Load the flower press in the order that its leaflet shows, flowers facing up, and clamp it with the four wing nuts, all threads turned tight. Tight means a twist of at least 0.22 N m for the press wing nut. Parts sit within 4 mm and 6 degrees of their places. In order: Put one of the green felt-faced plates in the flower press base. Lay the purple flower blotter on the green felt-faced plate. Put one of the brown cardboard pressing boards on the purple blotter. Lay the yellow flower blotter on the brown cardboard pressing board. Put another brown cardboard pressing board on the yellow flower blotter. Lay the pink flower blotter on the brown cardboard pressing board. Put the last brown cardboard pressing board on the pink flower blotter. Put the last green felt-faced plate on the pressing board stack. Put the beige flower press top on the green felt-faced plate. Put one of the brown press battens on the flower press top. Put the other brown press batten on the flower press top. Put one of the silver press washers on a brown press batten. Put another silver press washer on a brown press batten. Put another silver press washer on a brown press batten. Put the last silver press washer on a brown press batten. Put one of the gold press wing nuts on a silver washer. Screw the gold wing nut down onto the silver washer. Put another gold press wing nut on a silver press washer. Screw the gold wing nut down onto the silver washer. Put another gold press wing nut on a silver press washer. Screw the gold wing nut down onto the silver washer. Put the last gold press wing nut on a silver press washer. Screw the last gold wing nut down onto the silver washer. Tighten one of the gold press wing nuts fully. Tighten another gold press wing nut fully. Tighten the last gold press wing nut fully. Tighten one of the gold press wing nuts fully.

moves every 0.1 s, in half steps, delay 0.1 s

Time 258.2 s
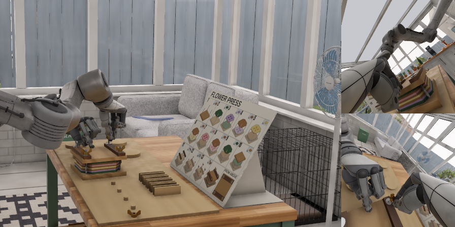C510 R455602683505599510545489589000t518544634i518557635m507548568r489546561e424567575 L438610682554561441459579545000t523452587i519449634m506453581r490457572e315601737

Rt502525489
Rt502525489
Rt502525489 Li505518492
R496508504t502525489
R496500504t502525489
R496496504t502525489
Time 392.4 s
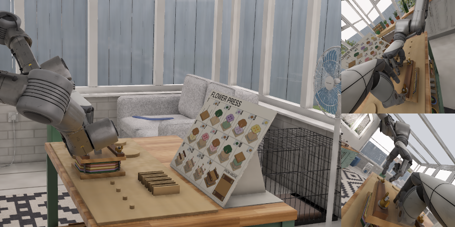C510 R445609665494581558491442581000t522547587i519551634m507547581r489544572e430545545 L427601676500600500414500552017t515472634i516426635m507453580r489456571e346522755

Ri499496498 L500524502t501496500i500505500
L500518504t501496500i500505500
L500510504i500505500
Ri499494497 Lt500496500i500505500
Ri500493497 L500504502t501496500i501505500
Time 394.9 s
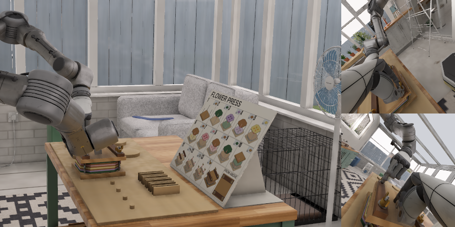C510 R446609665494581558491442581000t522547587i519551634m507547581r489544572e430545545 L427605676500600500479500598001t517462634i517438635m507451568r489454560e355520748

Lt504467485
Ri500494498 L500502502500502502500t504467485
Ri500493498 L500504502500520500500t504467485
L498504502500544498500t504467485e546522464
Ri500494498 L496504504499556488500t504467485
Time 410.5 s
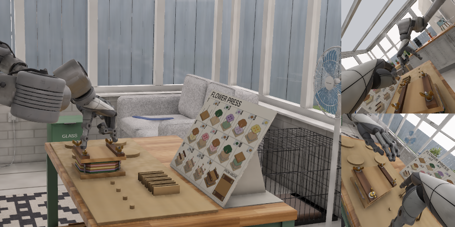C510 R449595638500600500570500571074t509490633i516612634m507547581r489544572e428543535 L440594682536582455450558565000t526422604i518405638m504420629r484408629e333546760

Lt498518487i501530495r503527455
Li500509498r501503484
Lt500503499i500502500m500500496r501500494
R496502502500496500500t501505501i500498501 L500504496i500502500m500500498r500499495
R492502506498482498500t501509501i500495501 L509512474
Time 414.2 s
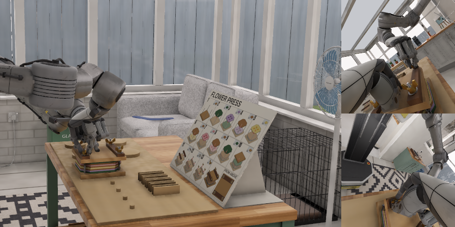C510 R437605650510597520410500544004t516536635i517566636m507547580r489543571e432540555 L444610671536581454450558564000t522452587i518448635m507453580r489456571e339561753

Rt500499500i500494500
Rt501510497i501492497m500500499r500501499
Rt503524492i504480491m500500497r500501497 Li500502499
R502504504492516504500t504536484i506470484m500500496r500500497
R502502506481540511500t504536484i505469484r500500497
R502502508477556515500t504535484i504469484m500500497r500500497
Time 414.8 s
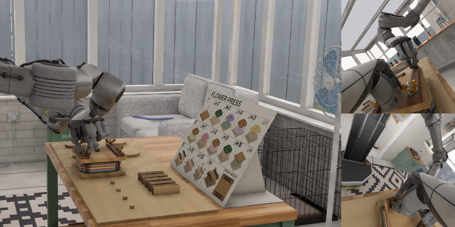C510 R437605650508598515414499552001t516538634i519562635m507547577r489544568e432539556 L444610671536581454450558564000t522452587i518448635m507453580r489456571e339561753

R502502508479560517500t504535484m500500497r500500497e498480468
R502502506485544515500t504535484m500500497r500501497e498482470
R500502504494520506500t504534484m500500497r500501497
Rt505536483m500500497r500501497
Rt505537483i504470484m500500497r500501497 Li500502499
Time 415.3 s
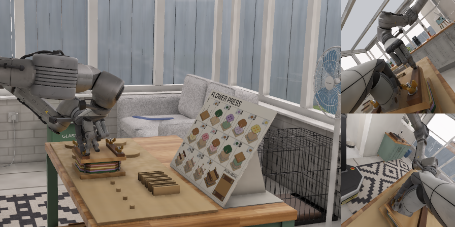C510 R437605651500600500438500578001t516537635i519561635m507547572r489545564e432535556 L444610671536581454450558564000t522452587i518447635m507453580r489456571e339561753

Rt505535485i504470485m500500497
Rt502518494i501485494m500500499r500500499 Li500502499
Rt500500499i499500500m500500502r500499502 Li500502499
Rt500499500i500501500 Li500501499
hold
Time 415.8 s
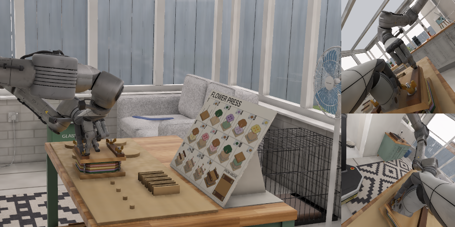C510 R437605651500600500438500578003t516535635i519562635m507547571r489544563e432535556 L444610671536581454450558564000t522452587i518447635m507453580r489456571e339561753

Rt500500499i500501500
Rt500499500i499501500
Rt499495500i498505500m500500501r500500501 Li500501499
Rt499492500i498511500m500500504r500499504
Rt498489499i497517499m500500506r500499506 Li500500499
Rt498489499i496519499m500500502r500499505
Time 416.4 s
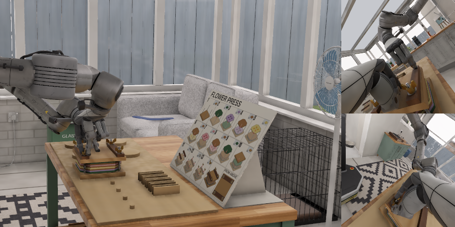C510 R437605650500600500438500579014t515528635i518570635m507547574r489544566e432535556 L444610671536581454450558564000t522452587i518446635m507453580r489456571e339561753

Rt499491499i498515499m500500504r500500504
Rt499492500i500509501
Rt499491500i501506501 Li500499500
hold
Rt499495500m500500501
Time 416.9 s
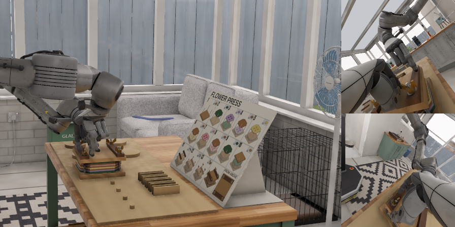C510 R437605651500600500439500579038t513514634i516590635m507547579r489543571e432535556 L444610671536581454450558564000t522452587i518446635m507453580r489456571e339561753

hold
hold
hold
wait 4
R500490502 L500506500
R500468502 L500482500
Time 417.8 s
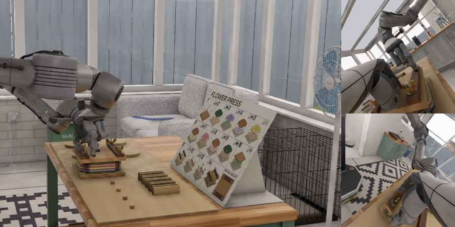C510 R437604650500600500439500579042t512510634i516591635m507547580r489543571e432535555 L444609671536582454450558564000t523452587i518446635m507453580r489456571e339561753

R496450494500506500500 L498454500
R487438485500512500500 L494430502i499498501
R479442471500520500500 L478430507502492506500i500498501
R476454459500528500500e483460409 L461442516507482514500i500499500
R474466453498532500500e477460403 L449456521509474518500i500501500
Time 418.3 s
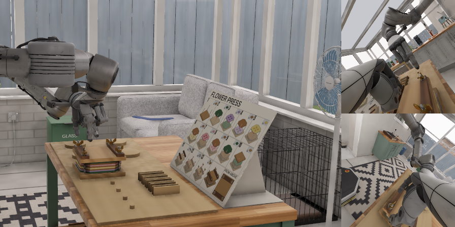C510 R434590644500600500451500587042t512510634i516591635m507547580r489543571e431524545 L440594672534585459443553562000t523452587i519447635m507453580r489456571e336546759

R474468453498532500500e471462399 L445470523511472519500i500501500
R476470455500532502500 L443478525511472519500
R478470455500532502500 L445480525509472520500
R476474457500530500500 L449482523509474520500
R478478465500526500500 L453484520509476520500
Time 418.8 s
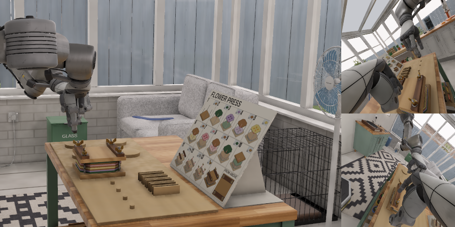C510 R429581631500600500479500598042t512510634i516591635m507547580r489543571e424514527 L425587679527593476420536548000t523452587i519449634m507453580r489456571e326526764

R485488479500516502500 L467490516507484514500
R492498492498506502500
R496504502498502500500 L498502504500498502500
hold
hold
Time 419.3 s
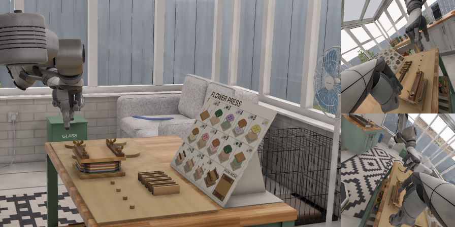C510 R427579628500600500487500599042t512510634i516591635m507547580r489543571e422512523 L421586681523595481414529542000t523452587i519449634m507453580r489456571e324520764

hold
hold
hold
R494502502 L498502500
hold
hold
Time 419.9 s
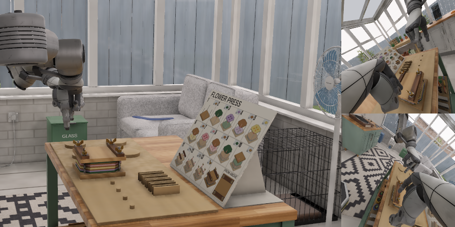C510 R427579628500600500487500599042t512510634i516591635m507547580r489543571e422512523 L421586681523595481414529543000t523452587i519449634m507453580r489456571e325520764

hold
hold
hold
hold
hold
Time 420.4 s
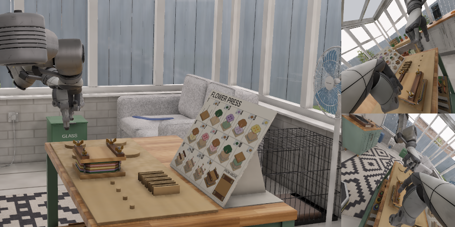C510 R427579628500600500487500599042t512510634i516591635m507547580r489543571e422512523 L421586681523595481414529543000t523452587i519449634m507453580r489456571e325520764

hold
hold
hold
hold
hold
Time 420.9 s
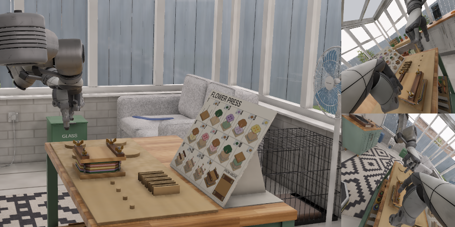C510 R427579628500600500487500599042t512510634i516591635m507547580r489543571e422512523 L421586681523595481414529543000t523452587i519449634m507453580r489456571e325520764

done
